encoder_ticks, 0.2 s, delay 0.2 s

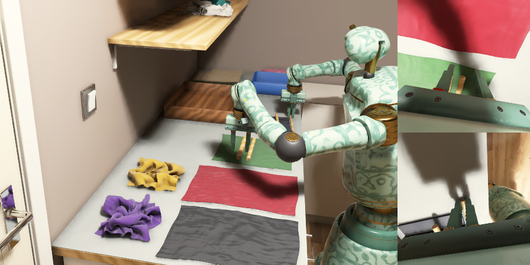R joints 109 96 -97 129 120 -106 -26, 368 -424 14, 0 -1 -100, -100 -5 0, 9. L joints 94 30 -66 92 135 -140 20, 563 154 80, 0 0 -100, 100 -5 0, 40. Torso joints 194. Base. Camera 466 1579 740, 16 -91 -39, -98 -19 3
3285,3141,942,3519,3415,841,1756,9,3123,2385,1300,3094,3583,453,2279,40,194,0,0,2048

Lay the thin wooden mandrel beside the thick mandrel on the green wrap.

3301,3141,1000,3524,3503,758,1801,7,3123,2385,1300,3094,3583,453,2279,40,194,0,0,2048
